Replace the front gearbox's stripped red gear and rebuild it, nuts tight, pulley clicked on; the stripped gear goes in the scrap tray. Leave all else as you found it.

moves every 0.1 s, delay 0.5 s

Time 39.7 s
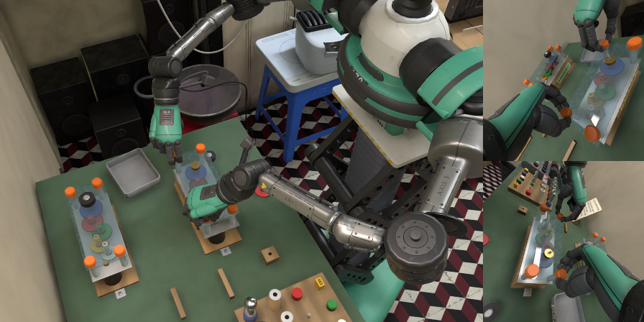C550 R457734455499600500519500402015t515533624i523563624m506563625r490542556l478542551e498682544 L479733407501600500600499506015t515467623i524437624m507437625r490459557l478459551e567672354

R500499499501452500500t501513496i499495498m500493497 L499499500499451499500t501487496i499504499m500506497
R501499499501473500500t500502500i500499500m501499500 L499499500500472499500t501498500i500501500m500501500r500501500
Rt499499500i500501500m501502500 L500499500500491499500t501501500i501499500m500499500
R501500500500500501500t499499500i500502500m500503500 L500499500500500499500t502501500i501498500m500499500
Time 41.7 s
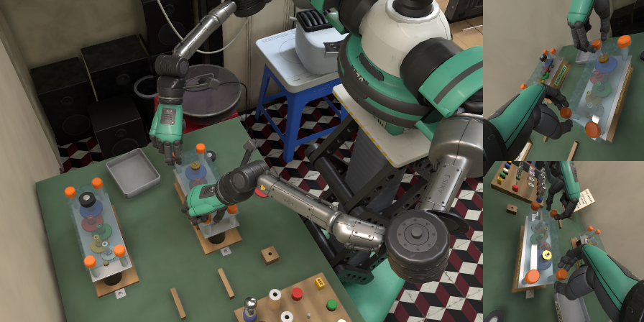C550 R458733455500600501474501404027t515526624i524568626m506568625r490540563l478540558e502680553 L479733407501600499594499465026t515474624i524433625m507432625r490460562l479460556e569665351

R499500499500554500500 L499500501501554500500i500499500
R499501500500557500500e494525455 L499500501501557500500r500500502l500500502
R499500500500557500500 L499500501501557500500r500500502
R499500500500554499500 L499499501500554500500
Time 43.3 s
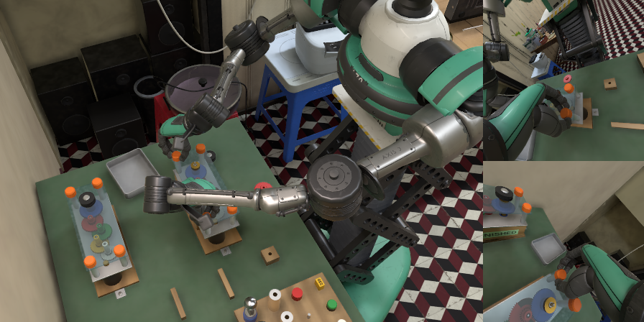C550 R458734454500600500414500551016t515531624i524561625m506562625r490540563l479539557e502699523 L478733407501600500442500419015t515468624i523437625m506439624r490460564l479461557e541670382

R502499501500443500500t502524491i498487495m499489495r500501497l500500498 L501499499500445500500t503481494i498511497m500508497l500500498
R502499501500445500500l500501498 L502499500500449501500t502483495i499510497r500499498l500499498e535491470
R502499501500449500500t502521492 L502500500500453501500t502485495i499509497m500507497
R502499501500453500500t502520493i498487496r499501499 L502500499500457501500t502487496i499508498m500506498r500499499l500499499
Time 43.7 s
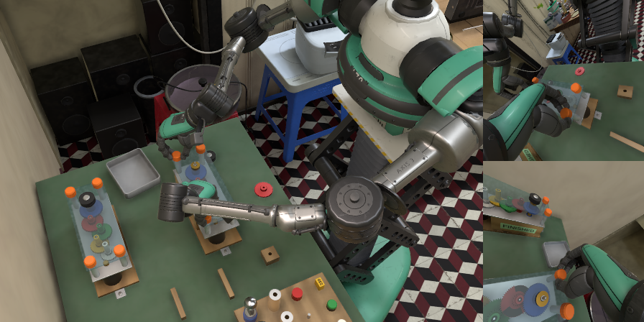C550 R458734454500600501400500499015t515531624i524562625m506562625r491540560l479540554e502693538 L478733407500600499492499400015t514468624i524438625m506439624r490460560l479460554e552671366

R501499501500457500500 L502500499500460500500t502489497i499506498m500505498r499499499l500499499
R501499501499460499500t501519493i498488496m500489495r499501499l500501499 L501500500500461500500t502490497i498507498
R501499501499461499500t501518494m500490496r500501499 L501500500499460500500r499499499l500499499
R501499500500461500500t501516494i498489496 L501500500499459500500r500499499
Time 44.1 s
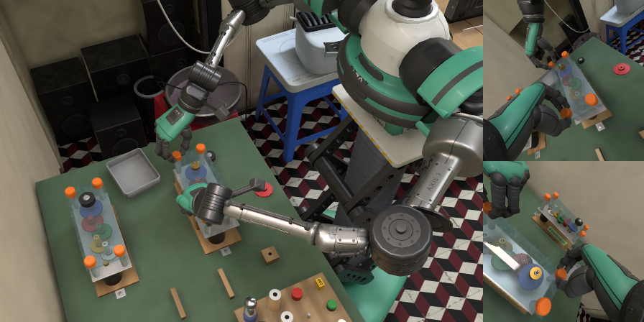C550 R458734455500600501429501429015t515533623i524562625m505563625r491541557l479541552e504684552 L478733407501600499561499420015t514468624i524438625m506438625r490459558l479460552e566668354

R501499500501459500500r500501499 L501500500499455501500t501489497i499508498r500498499
R500499500501456500500t502516495i498490497 L501500500499451501500t501488496i499509497m500506497e484512513
R500499500500451500500t503517494 L500500500499447500500
R500499500500448500500t503519494i498490497 L500500500499444500500
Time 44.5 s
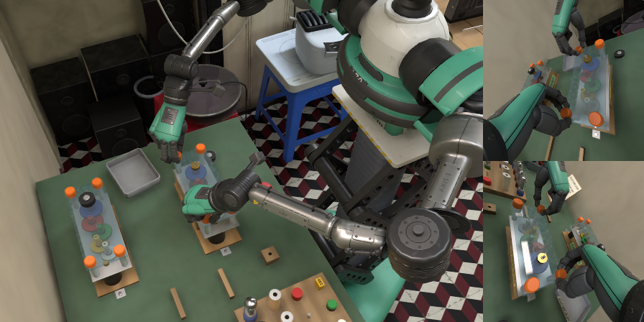C550 R458734455500600500480500402015t514532623i524562625m505563625r490542556l478542551e502680552 L479732407501600500594499465016t515468624i524437626m506438625r490458557l478459551e569665351

R500500500501445500500e482493448 L499500500499442500500t501486496i498509497m500507498e465515534
R500500499501443500500 L499499500498442499500t502483494i498510496m500508497
R500500499501442501500t502518494 L499499500498442499500t502481494i498510497
R500500499501449500500t501512497i499494498m500494498 L500499500499449499500t502487496i499506498m499505498e473512540
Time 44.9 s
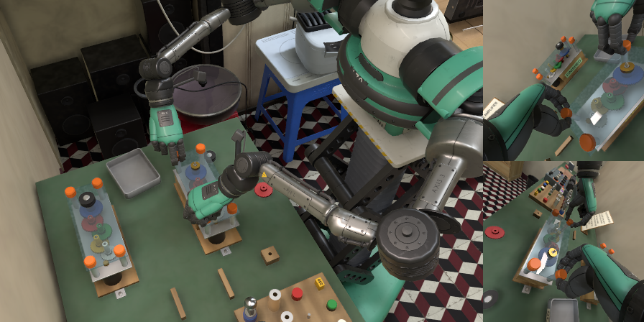C550 R458734455499600500542500409015t514532624i524561625m505563625r490543556l478542551e496682540 L479733407500600501595500531016t515468624i524437625m506438625r490457556l478458551e564670356

R500499499501470500500t500503499i500499499m500499499 L500499500499470500500t501497500i500501500m500501500
Rt499500500i500501500m500501500 Lt501501500i500499500m500499500
R501500500501500501500t500499500i500501500m500502500 Lt500501500i500498500m500498500
R501500500500507501500t500499500i500502500m500502500 L500500500500507500500t501501500i500497500m500498500
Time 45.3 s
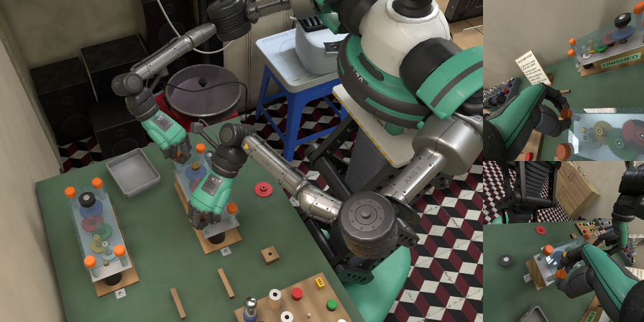C550 R458733454500600499594500466015t515531624i523561625m505562625r490543556l478542551e490678518 L478733407500600501542499591015t514469624i523438625m507439624r490457556l478458550e551677371

R500500501500524500500t500498499i500502500m500503500 L500500500500524500500t500502500i500497500m500497500
R500500501500541500500t500498499i500503500m500503500e504509540 L501500500500540500500t500503500m500497500
R501500502499552500500i500503500r500500501l500500501 L502499500500551500500
R502499502499556500500t500499500r500499504l500499503 L502499500500556500500t501502500i500499500m500498500r500501502l500501501e531483461
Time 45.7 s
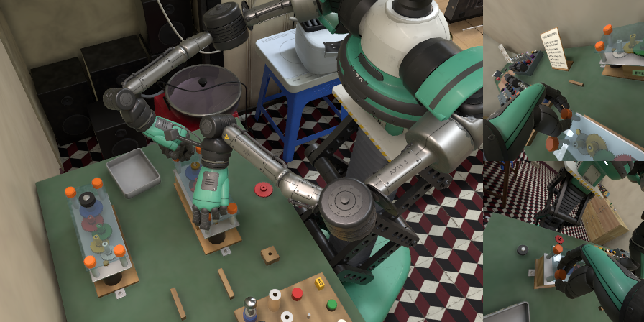C550 R458733454500600500600500492019t515529624i524563625m505563625r490543556l478542551e489676511 L478732407500600500517500599019t514471624i523437625m506437625r490457556l478458550e547678377

R501499502499558500500t500499501i500502500m501501500 L502499499500558500500i500499500r500504504l501502505
R501499501499558500500r500498507l501498505 L502500499501558500500i500499500r500501505l500501504
R501499500498557500500r500499505l500500503e519495548 L501500499501556500500m500499500r500501503l501502504e528484476
R502499500498554500500r500499505l500500503 L500500500501554500500i500499500r500500502l500501504e519478483
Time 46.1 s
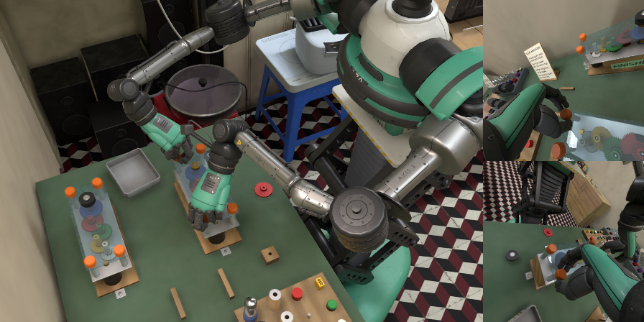C550 R457734454499600501584501446024t515527623i524566625m505567625r490543556l478542551e491680524 L478733407500600500562500579025t514474624i523434625m506434625r490457556l478458550e554675366

R502500500498548500500r500500502l500500502 L500500499501548500500r500500502l501501504
R501500499498542500500r500500502e511501517 L500500499501542500500r500500502l500500502
R501500499499539500500l500500501 L499500498501539500500r500500502l500500501
R501500500500539500500l500500501 L499499499501539500500r500500502l500500501
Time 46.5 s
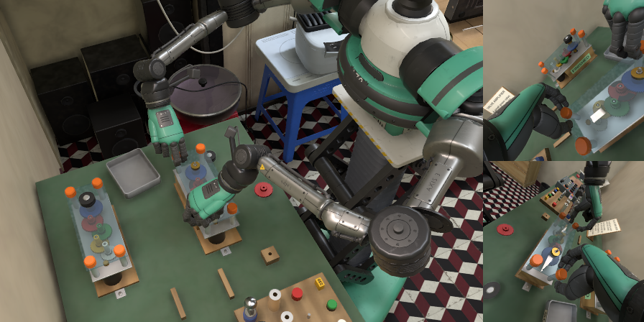C550 R458733455500600501518502402027t514526624i524568625m506568625r490540563l478540556e498681546 L479733407501600499600499509027t515474624i524432625m506433625r490459561l478460555e566669354

R500499500499539500500 L499499500501539500500r500500502
R500499499499540500500 L499499500501540500500r500500502e488520512
R500500499500547500500l501499501 L499499501501547500500
R499500499500554500500 L499500500501554500500
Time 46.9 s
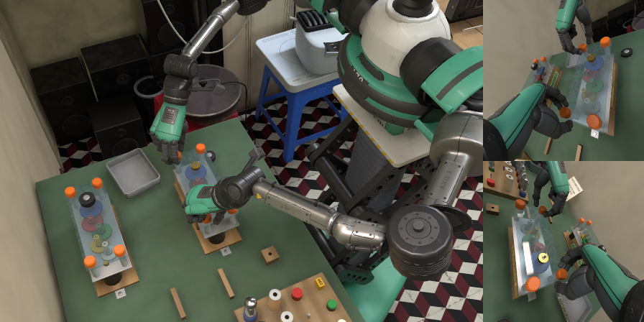C550 R458734455500600500456500410027t514526624i524568625m506568625r490540566l478540558e503680554 L479733407501600499586499448028t515474624i523432625m506432625r490459563l478461558e568663351

R498500499499558500500 L499499501501558500500
R498500499500558500500 L499500501501558500500
R500500500500555500500e496519446 L499500501500555500500e456493550
R500500500501548500500t501503500i500498500m500498500 L499499501500548500500t500497500i500502500m500502500
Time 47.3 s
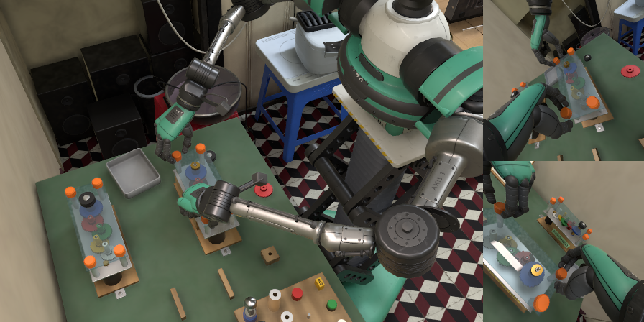C550 R458734455500600500413500450027t514526624i524568625m506568625r490540566l478540559e503686550 L479733406501600499542499409028t515475624i523432625m506432625r490459565l478461559e563669356

R501500500501529499500t501505500i500496500m500496500 L500498500499529500500t500495500i500504500m500504500
Ri500496500m500496500 Lt500495500m500504500
Rt500504500i500496500m500495500 Lt500500499i500504500m500504500
R500500500501495500500t500503499i500499500m500499500 L500500499499496500500t500499499i500499500m500499500
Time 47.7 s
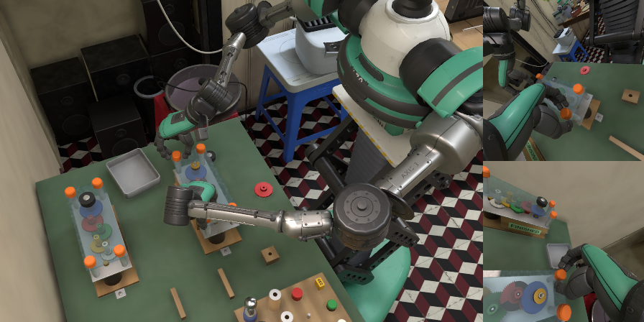C550 R458733454499600499404500528027t514526624i524568625m506568625r490540566l479539559e502696531 L478733407500600501464501407028t515475624i523432625m506432625r490459566l478461559e546671374

R500500500501476500500t501515495i499494498m500495497r500500498l500500498 L500500499499477500500t501490497i500503499m500503499r500500499l501500499e516501474
R501500500501456500500t503526490i498488496m499489495r500500497 L500500499499456500500t502479494i499508498m500508497r500500497l501499498
R502499501500445500500t503528488i498487495m499488494r500500497l501500497 L502499499499445500500t504470488i498514495m499513494l501500497
R502498501500442500500t503529488i498486495m499487495r500500497e504474553 L502499500500443500500t505469486i497516494m499515493r500500497l501500497e545500452
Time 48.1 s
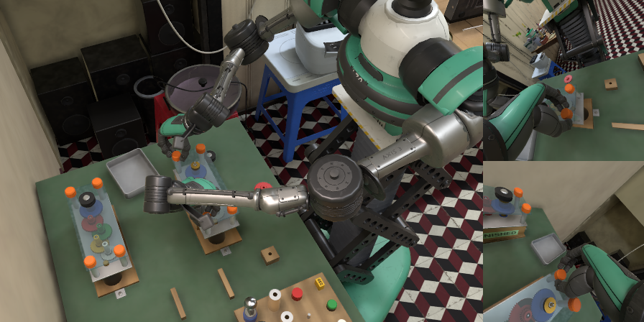C550 R458733454500600500414500551019t515530625i524564625m506563625r490540566l479539559e502698523 L478732407500600500442501419021t515472625i524436625m506436625r490459566l478461559e541669382

R502498501500443500500r500500497l501501498 L502499500500445501500r500500497l500500498
R502498501500445500500t503527489r500500497l500500498 L502499500500448501500t505470487l500500498
R501499501499448500500t502524490i497487495m500488494r500500497l500500498 L502499500500452501500t505471488i498515495r500500497l500500498
R501499500499452500500t501521492i497488496m501489495l500500498 L501499500500456500500t504473489i498514495m500514494l501499498e519483484
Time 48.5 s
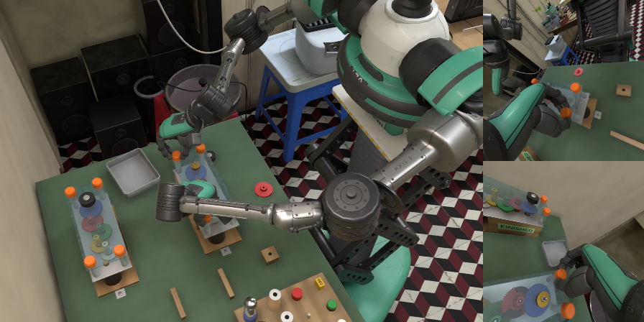C550 R458734454500600501400500502014t516533623i524563625m506562624r490540563l479539557e502694537 L478733406501600499488499401015t514467623i524437625m506437625r490459563l479461557e551671367

R501499500500456500500t501518494i498489497m501490496r500501497l500501498 L501500500500459500500t504475490i498513496m500513495r500499497l501499498
R501499500500459500500t501516494m501491496l500501498 L501500500500461500500t504478492i498512496m500512495l500499498
R501499500500461500500i498490497 L501500500500461500500t503480493i499511497m499511496r500499498
R501499500500461500500t501514495i498491497m500492497r499501499l500501499 L501500501500459500500t503482494i499510497m499510496
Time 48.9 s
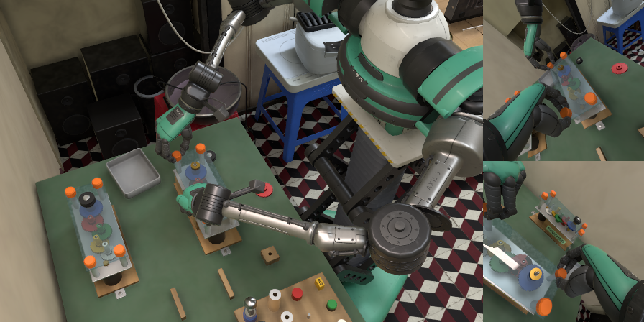C550 R458734455500600501427501432013t516534623i524563625m505562625r490540560l479539554e504684552 L479733406500600499558499419014t514467623i523437625m506437624r490460560l479461555e566668354

R501499500500459500500l500501499 L501500501499456501500t502483494m500509496r499499499l500499499
R501499500500456499500t502515495m500491497r500501499 L500500501499452501500t502484495i498509497m500508497
R500499500501452499500t502517494i498491497m500491496r500501499 L499499500500448500500t502485495r500499499e477513518
R500499500501448500500i498490497r500502499 L499499500500445500500t502484495r500499499
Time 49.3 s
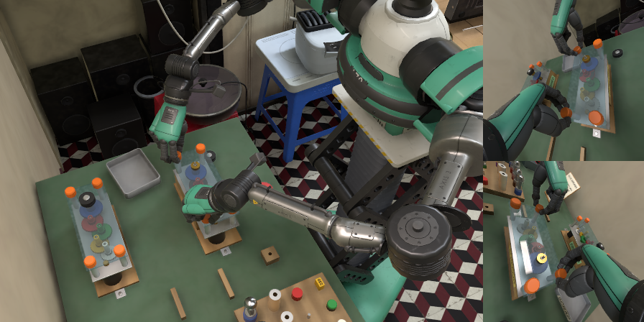C550 R457733455499600501478501403014t515533624i524563625m506563625r490541557l479540552e502680552 L479732407501600500593499463015t515467624i524437625m506437625r490459557l479459552e569663351

R500498500501445500500 L499498500499443500500t502483494
R500498499501444500500t503518494e484488445 L499498500499442500500e465514538
R501497499501443501500m500490496 L499497500499442499500
R501497499500447501500 L499497500499446499500
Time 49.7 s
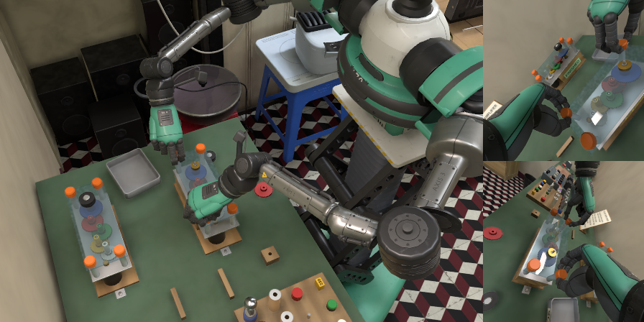C550 R457733455500600500539500408015t514533624i523563625m506563625r490542556l478541551e497682541 L479732407500600500596500528015t515467624i524437625m506438625r490458556l478459551e564668355

R501497499501466500500 L500497500499465499500
R501497500501486500500i499492497m500493497 L500497500500486500500
L500497499500497500500
Rt501517494
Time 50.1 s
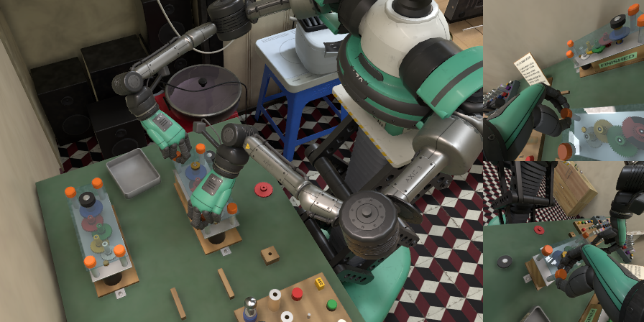C550 R457733454500600500593500463015t515532624i523562625m506562624r490543556l478541551e490678519 L478732407500600500546500589015t514468624i524438625m506439625r490457556l478458551e551675370

Lt503487496i499505499m500505498
Lt501495499i500502500m500502500
L500497499500501500500t500501500i500499500m500499500
Rt501518494m500492497 L500498499500502500500t500501500m500499500
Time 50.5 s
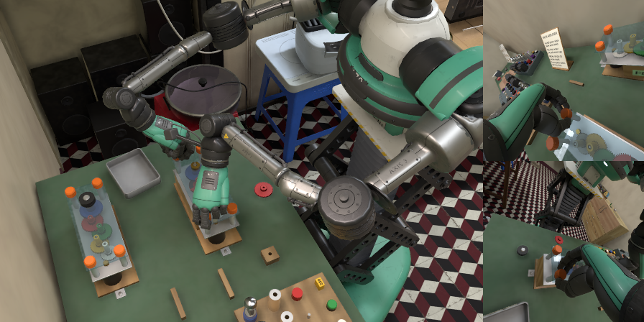C550 R458732454500600500600500493015t515532624i524562625m506562624r490543556l478541551e489676511 L478732407500600500516500599015t514468624i524438625m505438625r490457556l478458551e547678377

L500498500500504500500t500501499i500498499m500498499e500495496
L501499501500516500500t500501500i500497500m500497500e505492487
L501501500500530499500t500502500i500497500m500496500
L501501499501544499500t500502500
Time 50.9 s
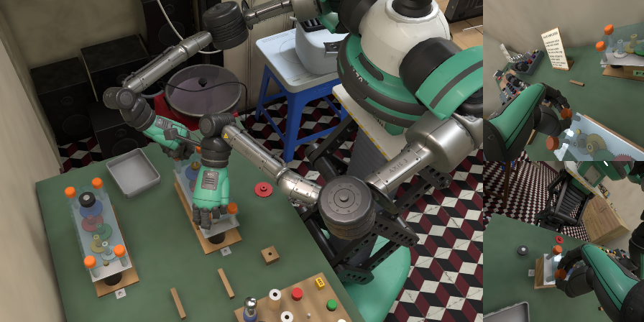C550 R458732454500600500600500493015t515532624i524562625m506562624r490543556l478541551e489676511 L478732407500600500516500599017t514470624i524438625m505438625r490457556l478458551e547677377

L502501499501553500500r500500501e530486462
L503501500501558500500
L502501500501558500500t501501500i500499500r500500503l500500503e535484466
L501501500501557500500r500501504l500501503
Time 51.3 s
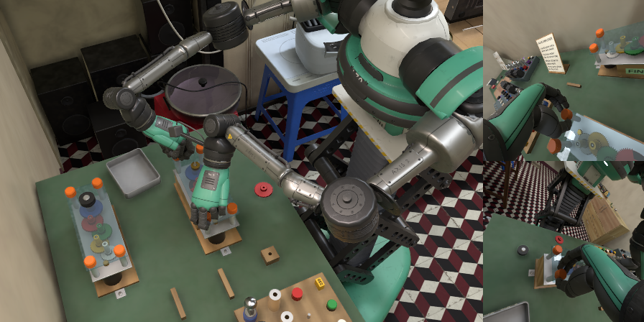C550 R458733454500600500600500493015t515532624i524562625m506562625r490543556l478541551e489676511 L478732407500600499538501593023t513472624i524435625m505434625r490457556l478458551e549675372

L501500500501556500500i500498500m501499500l501502506
L501499500501550500500t501500500r500503504e516485487
L500499499501541501500t501498500i500500501m501502500r500502506l501501505
L499498499501524501500t501495500i500503500m500505500r500501505
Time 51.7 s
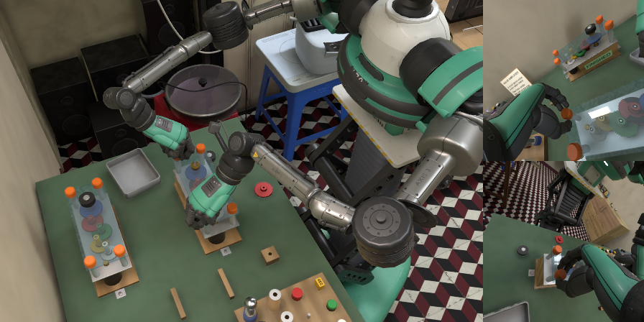C550 R458732454500600500600500493015t515532624i524562625m506562625r490543556l478541551e489676511 L479733407501600499592499539026t513474624i524434625m505433625r490457557l478459552e561669357

Li500504500
Lt500496500i500505500m500505500
L501500500501497500500t500497500m500499500
L501501500501486500500t500497499i500501500m500503499
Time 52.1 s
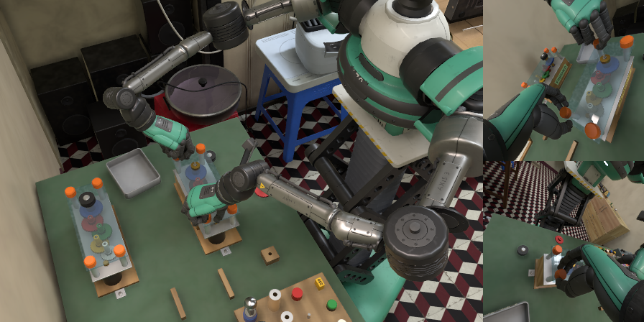C550 R458732454500600500600500493015t515532624i524562625m506562625r490543556l478541551e489676511 L479732407501600499595499470027t515474624i524432625m506433625r490460563l479461558e568663351

L501501500500473500500t502484495i499507498m499509496r500499498l500500498
L500500501499461500500t503475490i498512495m499515493r500500497e491508507
L500500501499453500500t503473489i498514495m499515493r500500497l501500497
L499499501500448500500t503475489r500500497
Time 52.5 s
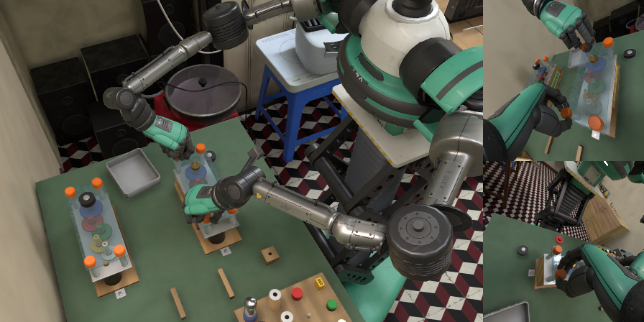C550 R458732454500600500600500493015t515532624i524562625m506562625r490543556l478541551e489676511 L479732407500600500593500463019t515470624i524436626m506436626r490460566l479461560e569663351

L499498500500445500500t503474489m500514494r500500497l501500497e470513525
L499497500499443500500r500500497
L498497500498442500500t503476490i497512496m500513495r500500497l500500498
R500499500 L498497500499444500500t503478491i497510496m499511495r500499497l500500498e468513540
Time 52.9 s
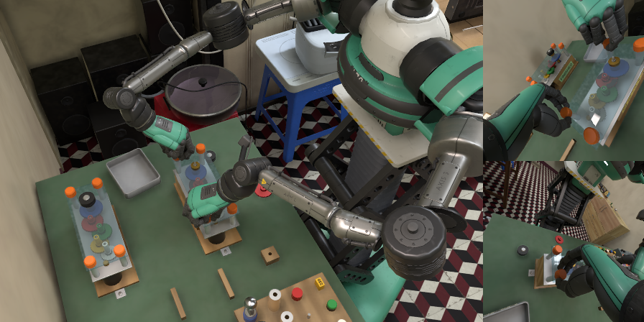C550 R458732454500600500600500493015t515532624i524562625m506562625r490543556l478541551e489676511 L479733407501600500599499512014t515467623i524437625m506438625r490460563l479461558e566667354

Rt502517494 L499496499499450500500t503479492i498508497m499510496l500500498
L499496499499467500500t503481493m500509496r500499498l500499498
Lt503482494i499507498
Lr499499499l500499499
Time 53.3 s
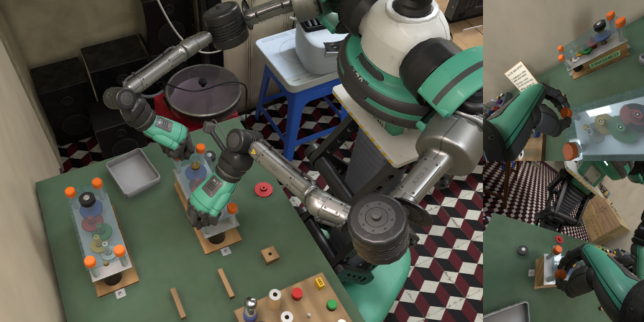C550 R458732454500600500600500493015t515532624i524562625m506562625r490543556l478541551e489676511 L479732407500600501560499580014t515467624i524438625m506438625r490460560l479461554e553673366

L500499499500500499500m500509497r499499499l500499499
hold
hold
R501498500500504500500 L499498500500509500500t502482494r500498499l500499499
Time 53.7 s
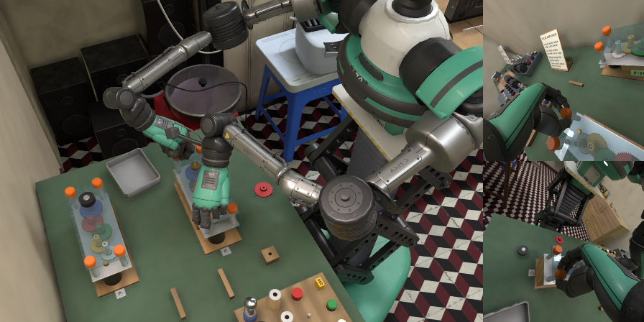C550 R458732454500600500600500493015t515532624i524562625m506562625r490543556l478541551e489676511 L478732407500600500516500599015t515468624i524438625m506438625r491459557l479460552e546676376

R501496500500508500500 L500496499500516500500
R500494500500511500500 L500493499500520500500
R500492500500511500500 L500491499500520500500
R500491501500511500500 L500490500500521500500e509488483
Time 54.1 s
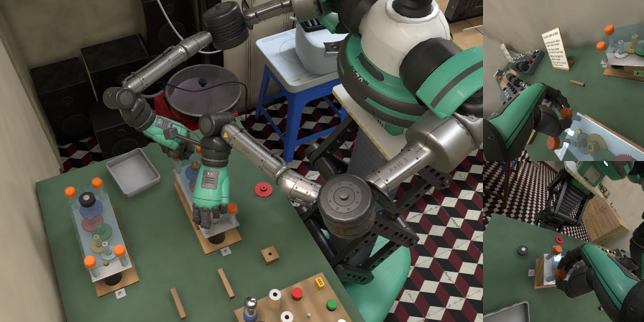C550 R458732454500600500600500493015t515532624i524562625m506562625r490543556l478541551e489676511 L479732407500600500516500599015t515468624i524438625m506438625r490458556l478459551e546676377

R500492502500510500500t502518494i498491497 L500490500501521500500t503483495e510488483
R500493503499511500500 L499488500501520500500e510488484
R500494505499511500500 L499488500500520500500
R499496507500511500500 L498489500500520500500m500508496
